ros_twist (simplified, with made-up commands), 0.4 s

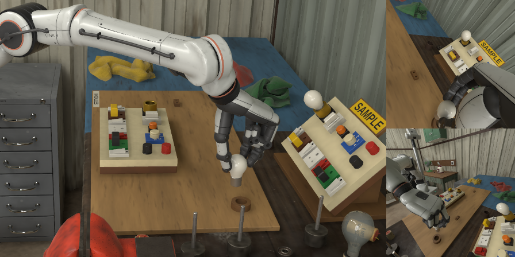R 665 -447 119, 0 0 -100, 96 29 0, 36, tips 21 35 177, 34 92 178, 9 93 177, -14 61 79, -31 59 72. Base. Camera 56 -1556 755, 37 83 -41, 92 -38 6

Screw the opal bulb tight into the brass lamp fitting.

twist: {linear: {x: -0.022, y: 0.194, z: 0.050}, angular: {x: 0.00, y: -0.01, z: 0.66}}
gripper: {position: 0.021}
thumb: {thumb_x: 0.000, thumb_y: 0.000, thumb_z: 0.000}
index: {index_x: 0.000, index_y: 0.000, index_z: 0.000}
middle: {middle_x: 0.000, middle_y: 0.000, middle_z: 0.000}
ring: {ring_x: 0.000, ring_y: 0.000, ring_z: 0.000}
little: {little_x: 0.000, little_y: 0.000, little_z: 0.000}
cmd_vel: {linear: {x: 0.000, y: 0.000}, angular: {z: 0.000}}
